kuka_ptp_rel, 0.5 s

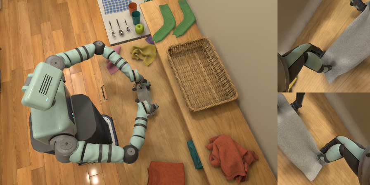R joints 75 38 -79 86 72 -72 84, 554 -75 828, -17 -2 -99, 97 17 -17, 3, tips 14 27 105, 18 42 105, 7 42 106. L joints 68 40 -71 86 70 -75 80, 556 107 818, -18 2 -98, -97 14 18, 25, tips 13 -18 105, 17 -58 105, 4 -55 105. Torso joints 248. Base. Camera 399 -444 2130, 8 37 -93, 96 -28 -4

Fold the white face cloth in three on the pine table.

R: GRIP(0.0)
L: PTP_REL {A1 0.01, A2 -0.11, A3 -0.01, A4 -0.14, A5 -0.02, A6 0.02, A7 -0.03}
L: GRIP(1.2)
L: SET_thumb({thumb_x 0.2, thumb_y -6.5, thumb_z -0.4})
L: SET_index({index_x -0.1, index_y 4.6, index_z 0.1})
L: SET_middle({middle_x 0.0, middle_y 7.6, middle_z -0.6})
